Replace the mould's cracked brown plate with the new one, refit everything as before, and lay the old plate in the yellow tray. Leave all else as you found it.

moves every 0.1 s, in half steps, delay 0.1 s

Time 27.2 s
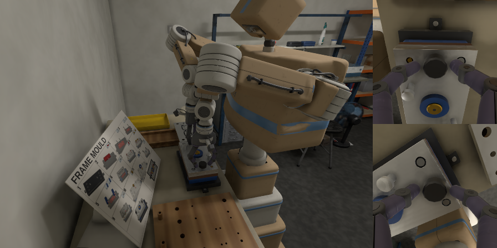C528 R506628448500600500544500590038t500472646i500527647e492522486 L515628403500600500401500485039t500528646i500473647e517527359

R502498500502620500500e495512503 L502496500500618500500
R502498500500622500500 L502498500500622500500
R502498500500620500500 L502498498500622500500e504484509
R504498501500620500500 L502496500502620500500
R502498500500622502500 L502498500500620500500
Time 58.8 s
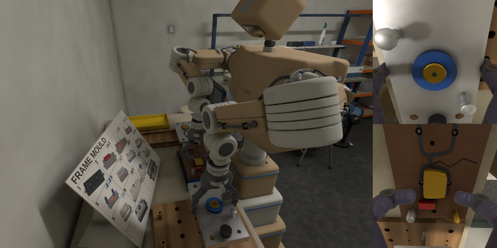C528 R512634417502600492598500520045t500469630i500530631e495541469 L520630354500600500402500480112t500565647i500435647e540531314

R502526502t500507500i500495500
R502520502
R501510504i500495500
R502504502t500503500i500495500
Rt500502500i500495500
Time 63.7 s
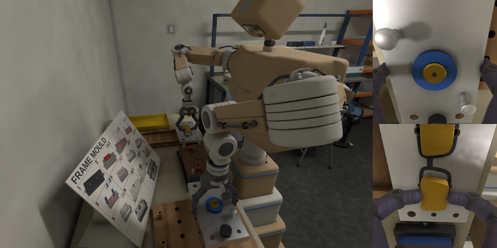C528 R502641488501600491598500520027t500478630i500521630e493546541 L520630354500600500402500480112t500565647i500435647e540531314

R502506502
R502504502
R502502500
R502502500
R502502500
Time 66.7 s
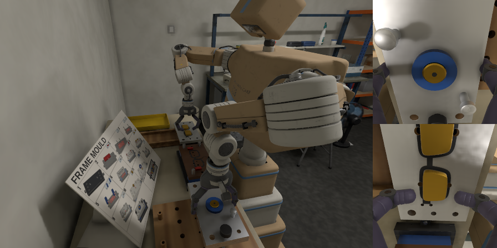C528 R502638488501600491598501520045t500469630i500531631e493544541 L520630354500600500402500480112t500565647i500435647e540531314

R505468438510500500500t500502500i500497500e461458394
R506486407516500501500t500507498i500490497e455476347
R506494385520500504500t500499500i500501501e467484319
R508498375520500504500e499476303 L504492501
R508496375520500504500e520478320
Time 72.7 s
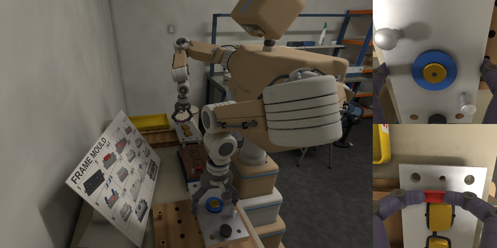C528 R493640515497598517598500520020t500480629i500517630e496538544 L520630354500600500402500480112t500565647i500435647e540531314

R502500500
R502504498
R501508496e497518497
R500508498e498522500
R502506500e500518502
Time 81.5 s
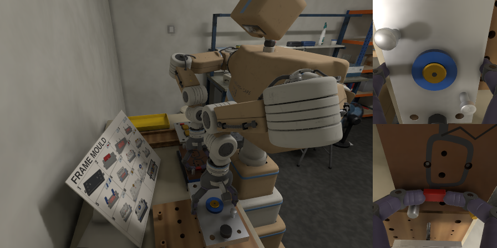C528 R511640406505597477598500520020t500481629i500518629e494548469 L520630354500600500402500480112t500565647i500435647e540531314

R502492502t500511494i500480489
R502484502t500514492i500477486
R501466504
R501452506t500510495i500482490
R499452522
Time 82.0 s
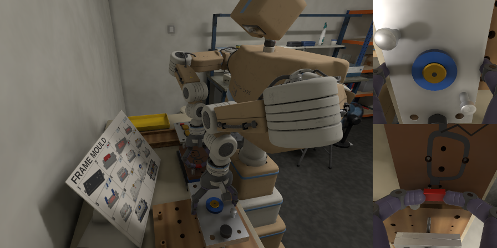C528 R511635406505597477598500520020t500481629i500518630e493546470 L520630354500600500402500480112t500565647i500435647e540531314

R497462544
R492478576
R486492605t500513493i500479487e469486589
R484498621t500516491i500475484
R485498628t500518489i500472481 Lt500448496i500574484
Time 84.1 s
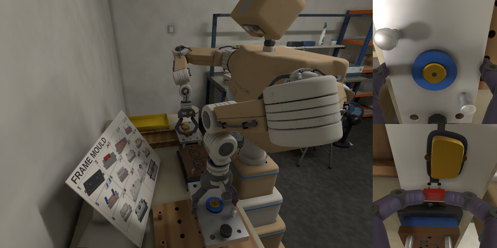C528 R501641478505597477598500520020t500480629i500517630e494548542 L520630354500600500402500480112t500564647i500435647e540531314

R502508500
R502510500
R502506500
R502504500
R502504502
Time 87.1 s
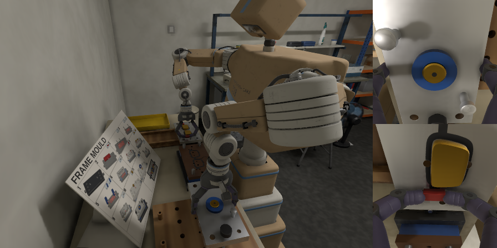C528 R501645477505597476598500520020t500480629i500517630e494551542 L520630354500600500402500480112t500564647i500435647e540531314

Rt500495500i500505500
Rt500491501i500510501
Rt500490501i500511501
Rt500491501i500510501
Rt500494502i500508501
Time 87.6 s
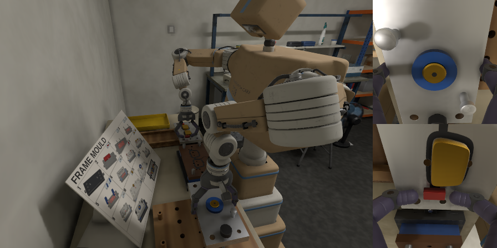C528 R501645477505597476598500520039t500471629i500526630e494551541 L520630354500600500402500480112t500564647i500435647e540531314

R502496502t500491504i500516506
R503486503t500483515i500525516
R503470503t500463515i500542514
R504448501t500457508i500551505
R503432497t500463499i500536498
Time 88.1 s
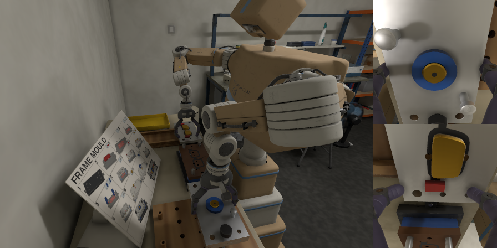C528 R501640477505597477598500520101t500443645i500560646e494549542 L520630354500600500402500480112t500564647i500435647e540531314

R505432477496500499500t500488499i500508500e496454489
R510452455492500498500t500503502i500491504e488466471
R516474426488498497500
R519490402484500497500i500494502
R520496390482500496500t500502500
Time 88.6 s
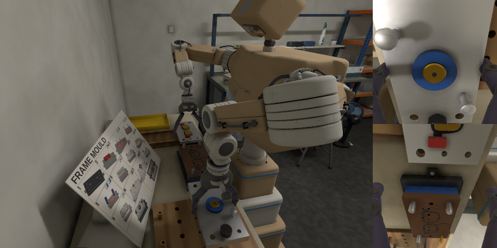C528 R503628465506595470598500521126t500424646i500576646e492540537 L520630354500600500402500480112t500564647i500435647e540531314

R522498388482500496500t500501500
R522498388480500496500
R523498392480500496500e484524431
R519498404482502498500
R516500424486502499500
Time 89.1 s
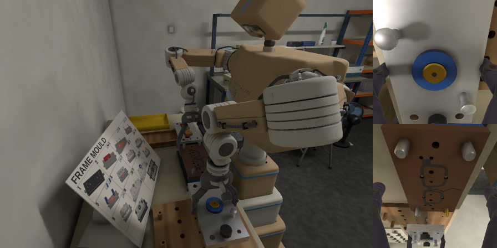C528 R508628435510589456598499521126t500425646i500574647e485546516 L520630354500600500402500480112t500564647i500435647e540531314

R510506453490500498500
R507510479
R503508495
hold
hold
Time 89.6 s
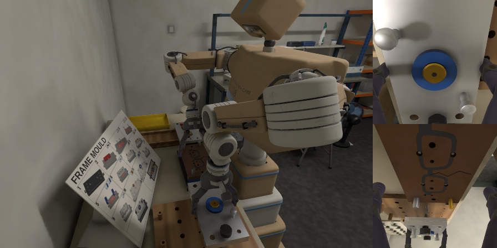C528 R510630425511587452598499520126t500425646i500574647e484551508 L520630354500600500402500480112t500564647i500435647e540531314

hold
hold
hold
R501498504
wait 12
R502506502
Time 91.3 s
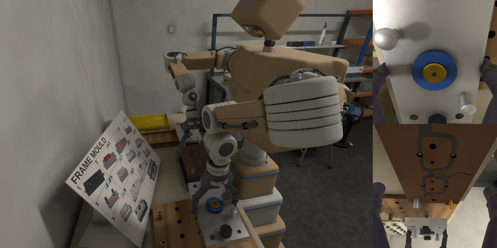C528 R510630426510587451598500520126t500425646i500574647e484551508 L520630354500600500402500480112t500564647i500435647e540531314

R502516502
R502526502
R503530503498500502500t500506500i500494500
R503526503t500512500i500488500
R501518504t500512500i500488500
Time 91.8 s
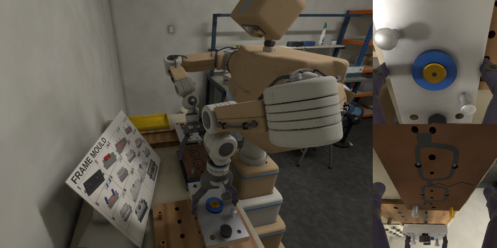C528 R510636426510587451598500520126t500427646i500573647e485555508 L520630354500600500402500480112t500564647i500435647e540531314

R502508502t500510500i500489500
Rt500505503i500487504
R502500502t500524505i500457503
R502502502t500544502i500432493
Rt500550498i500425487
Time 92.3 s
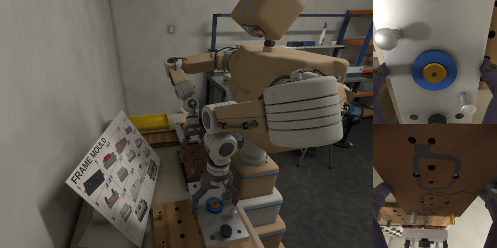C528 R510638426510586451598500520115t500434647i500565647e485558508 L520630354500600500402500480112t500564647i500435647e540531314

Rt500552496i500425484
hold
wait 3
R502490502
R502478502
R502464500
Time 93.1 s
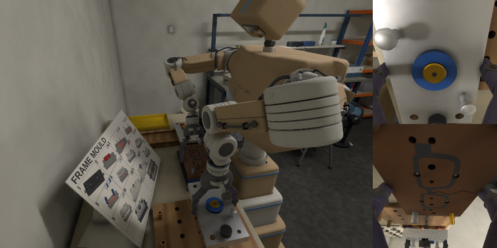C528 R510638426510587451598500520112t500436647i500565647e485557509 L520630354500600500402500480112t500564647i500435647e540532314

R504452501
R503446503
R501440506500502500500
R492452519502506498500e499460512 Le500496500
R485470534504512499500e500464527
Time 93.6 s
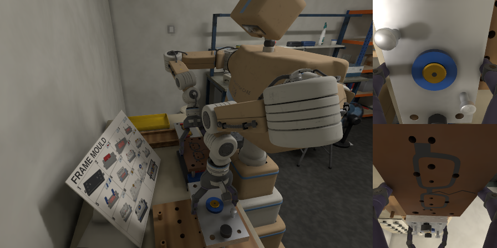C528 R510627426509587451598500519112t500435647i500565647e484550509 L520630354500600500402500480112t500564647i500435647e540531314

R469484557507520497500
R457490579509530498500
R449492595511538498500
R445494605511542498500
R442494608511542498500
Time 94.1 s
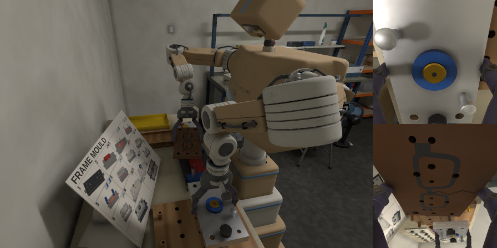C528 R499625445499590457600498494112t500435647i500565647e486544522 L520630354500600500402500480112t500564647i500435647e540531314

R440492606510542500500e533486583 Le499496504
R443492604508542500500e539484578
R440492606506544501500e545490577
R440494606505544503500e548498574
R439494605505544503500e548500563
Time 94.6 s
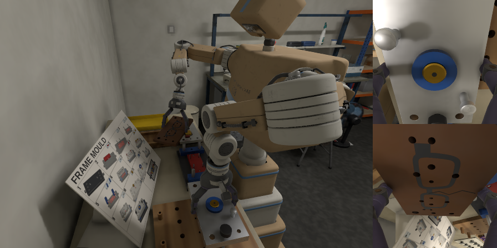C528 R482625472484593466590499455112t500435647i500564647e496541545 L520630354500600500402500480112t500564647i500435647e540531314

R439492602503544505500e546502553
R435492601501544506500e543508546
R436492599500542508500e542510542
R436494599498542508500e536510532
R434494600496544507500e536510530
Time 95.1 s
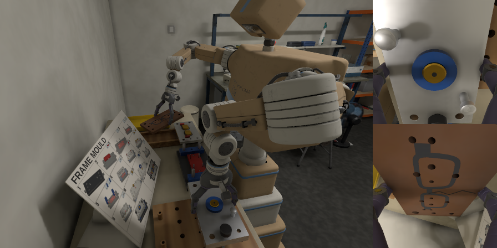C528 R465625500469592477565502424112t500435647i500564647e509543560 L520630354500600500402500480112t500564647i500435647e540531314

R434490596496544509500e530506523
R437492595496542511500t500550496i500424483e522510519
R435492594496542511500e518508512
R446498582494536511500e509506508
R456508564494528509500
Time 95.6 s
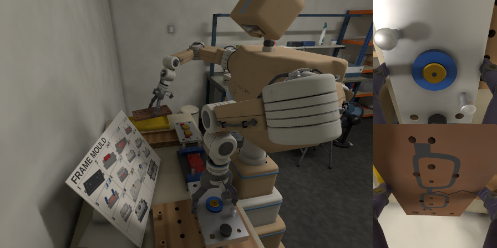C528 R446625525455589487532502405112t500435647i500564647e518546567 L520630354500600500402500480112t500564647i500435647e540531314

R473532539496518507500
R488550518499510506500
R499548504
R503530497
R505512495
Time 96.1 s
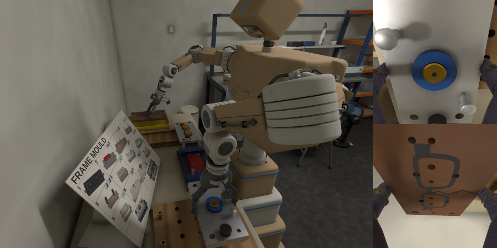C528 R440637534450586490520500402112t500435647i500564647e518550567 L519630354500600500402500480112t500564647i500435647e541531314

hold
hold
hold
R501502494
R502516492
R503526495
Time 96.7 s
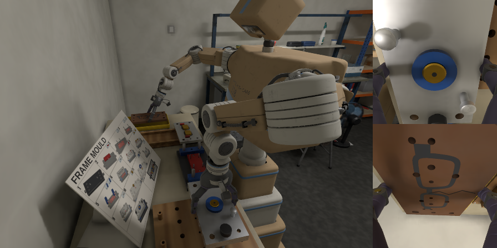C528 R440639533450586490520500402112t500435647i500564647e517551566 L520630354500600500402500480112t500564647i500435647e541531314

R505530497
R504522499
R504514499
hold
R504494499
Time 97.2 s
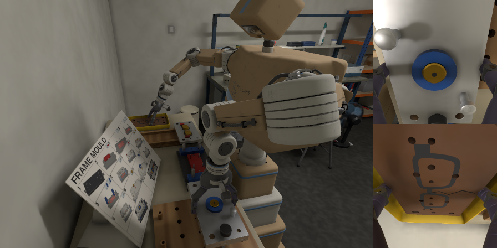C528 R440648533450586490520500402112t500435647i500564647e514554564 L520630354500600500402500480112t500564647i500435647e540531314

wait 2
R502496498t500526502i500458500
Rt500499500i500500501
R502494498t500498500i500502500
R502492500t500496500i500504500
Rt500494500i500505500
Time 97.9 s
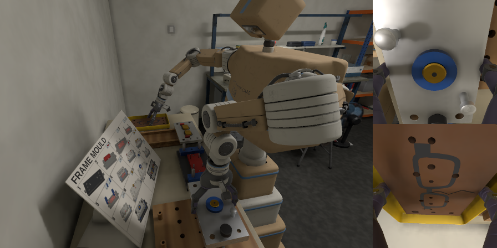C528 R440648532450586490520500402118t500432647i500567647e514554564 L520630354500600500402500480112t500564647i500435647e540531314

Ri500505500
Rt500499500i500501500
Rt500501499
Rt500509502i500488503
Rt500522504i500467505
R505496497t500499499i500501499
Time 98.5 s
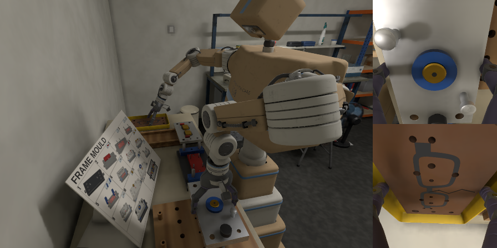C528 R440647533450586490520500402117t500432647i500566648e514554564 L520630354500600500402500480112t500564647i500435647e540531314

Ri500505498
Rt500495498i500507497
hold
Rt500499500i500502499
Rt500501500
hold
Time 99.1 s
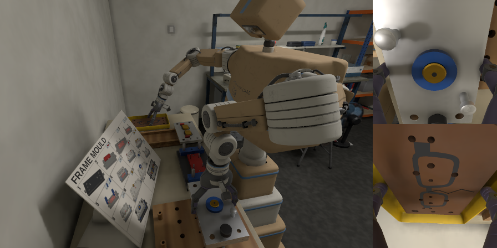C528 R440647532450586490520500402125t500428646i500570646e514554564 L520630354500600500402500480112t500564647i500435647e540531314

R502486498
R502470498t500496500i500504500
R502452500
R504442499i500505500
R511446494503494497500
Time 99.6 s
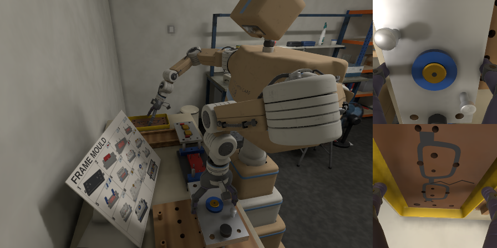C528 R440642532450586490520500402126t500427646i500573647e516552565 L520630354500600500402500480112t500564647i500435647e540531314

R523460489509486496500i500500501
R540476474516472493500i500499500
R559490462523460489500i500498500e486482491
R580496450530444484500
R594496442532434482500
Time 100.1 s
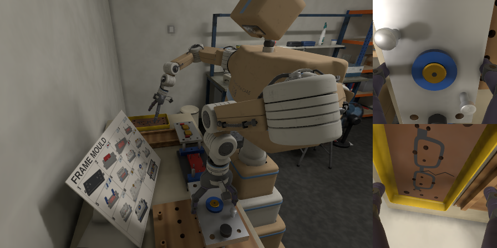C528 R449634527456589491539509408126t500425646i500574647e517548567 L520630354500600500402500480112t500564647i500435647e540531314

R601498438531428480500
R602498436529426478500
R602498436527424477500
R602496436523424476500e444478447
R604496436518424475500e440480434
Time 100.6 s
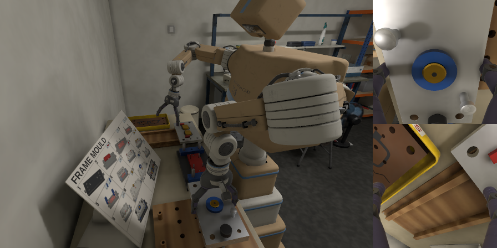C528 R474634511477597495587518454126t500425646i500574646e509544560 L520630354500600500402500480112t500564647i500435647e540531314

R596498443515430477500e443486433
R582498450511438478500e450488436
R564500460506452483500
R542504474503470488500
R525508487500484492500
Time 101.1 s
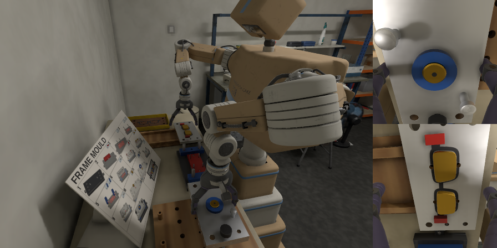C528 R497634497497600500599503513126t500425646i500574646e496540545 L520630354500600500402500480112t500564647i500435647e540531314

hold
R504500501
R502498500500500500500
R502498500
hold
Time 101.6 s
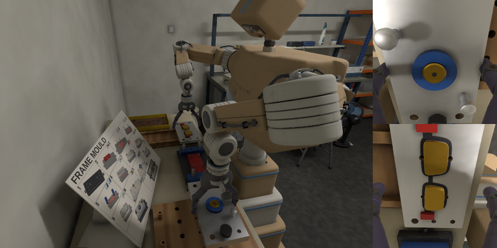C528 R500635496500600500598500520126t500425646i500574646e494541542 L520630354500600500402500480112t500564647i500435647e540531314

R502506502
R501518504
R503528505
R502532502500498502500t500504500i500495500
R502528502t500513500i500487500
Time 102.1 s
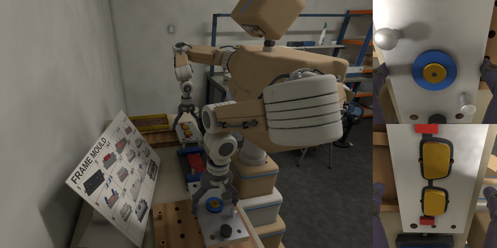C528 R500639496500600500598500520126t500425646i500574646e494544542 L520630354500600500402500480112t500564647i500435647e540531314

R503520503
R504510501t500511500
Rt500505502i500489503
R502500500t500523505i500460503
Rt500542502i500433493
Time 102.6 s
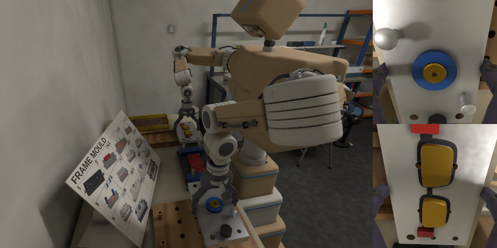C528 R500644496500600500598500521116t500434645i500567645e494548542 L520630354500600500402500480112t500564647i500435647e540531314

R502502500t500550499i500425486
Rt500551497i500425483
Rt500552495i500425483
hold
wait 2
R502490502
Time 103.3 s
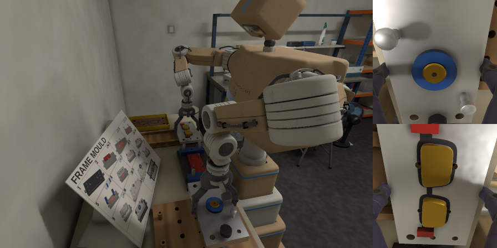C528 R500644496500600500598500521112t500436646i500565646e494548542 L520630354500600500402500480112t500564647i500435647e540531314

R502476502
R502448500
R503420497
R505412487e503434497
R506410473e499418475
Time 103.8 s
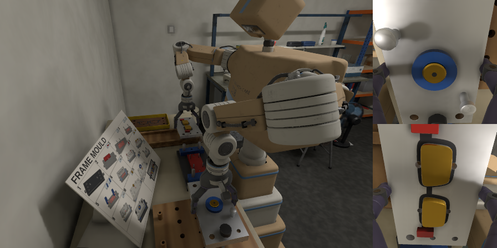C528 R500634496499600500598501521112t500435646i500564646e495542543 L520630354500600500402500480112t500564647i500435647e540531314

R508434442e481428437
R512464415e466456401
R517486393e461480377
R518492387e472488373
R520492386
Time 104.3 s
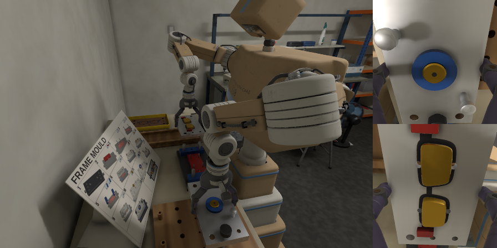C528 R502624476500600500598500521112t500435646i500564646e489529523 L519630354500600500402500480112t500564647i500435647e540531314

R521490382
R519490381
R518490385
R518490385498502502500
R517490391
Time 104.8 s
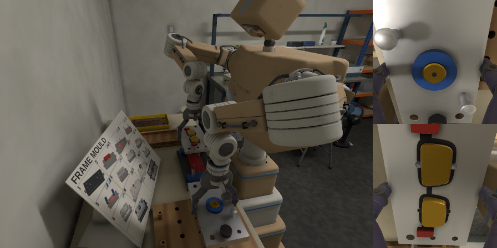C528 R507624445500600501598500521112t500435646i500564646e488530490 L520630354500600500402500480112t500564647i500435647e540531314

R517492403
R512492427
R507500457
R502506482
R500504498
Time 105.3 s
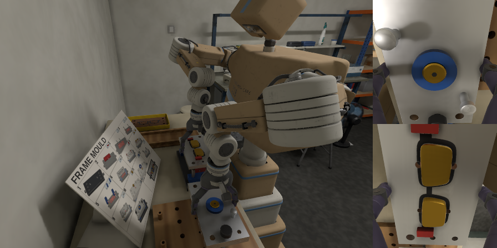C528 R510625425500600501598500520112t500435646i500564646e495532470 L520630354500600500402500480112t500564647i500435647e540531314

hold
hold
hold
R501494504502500500500
R501498504
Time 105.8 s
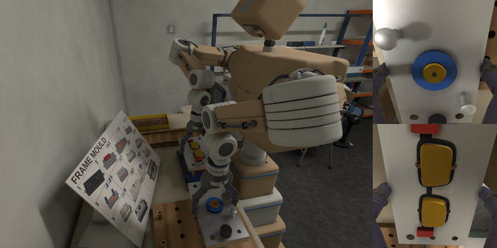C528 R510627424499600500598501520112t500435646i500564646e495534470 L520630354500600500402500480112t500564647i500435647e540531314

R503498505502500500500
R503498505
R501498504
R502498502
R502498502500500500500
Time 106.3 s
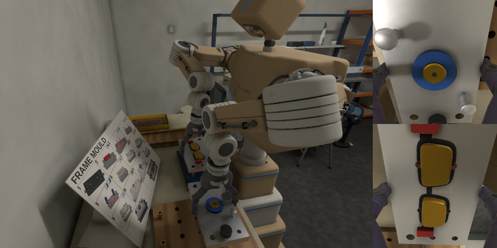C528 R510629425499600502598500520112t500435646i500564646e495535469 L520630354500600500402500480112t500564647i500435647e540531314

R502500502
hold
hold
hold
R502502502
R502514502e504506493
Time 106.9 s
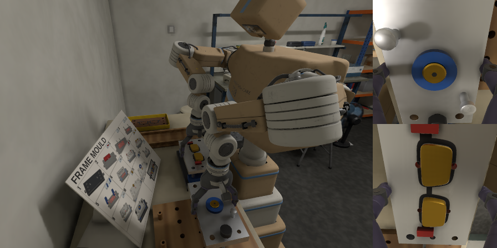C528 R510631425499600502598500520112t500435646i500564646e495536468 L520630354500600500402500480112t500564647i500435647e540531314

R503520503
R502518502
R502514502
R502508502
hold
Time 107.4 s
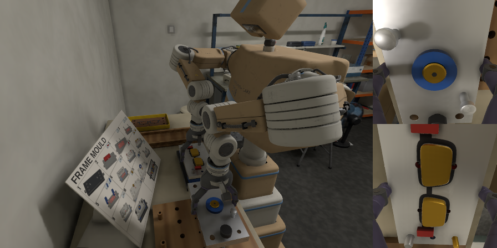C528 R510637424500600502598500520112t500435646i500564646e496540467 L520630354500600500402500480112t500564647i500435647e540531314

hold
hold
R502502502t500527502i500459500
R502500502t500500501i500500501
Rt500498500i500502500
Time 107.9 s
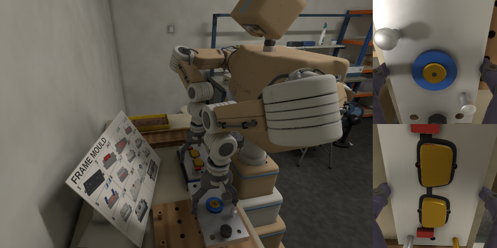C528 R510638424499600502598500520113t500435646i500565646e496541467 L520630354500600500402500480112t500564647i500435647e540531314

R502498502t500496500i500504500
Rt500491499i500508500
Rt500490499i500508500
Rt500495499i500505500
hold
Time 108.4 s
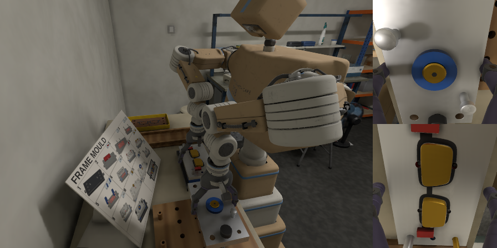C528 R510638424499600502598500520126t500424645i500575646e496541467 L520630354500600500402500480112t500564647i500435647e540531314

Rt500502501i500499501
hold
R501496504
R501496506i500499500
hold
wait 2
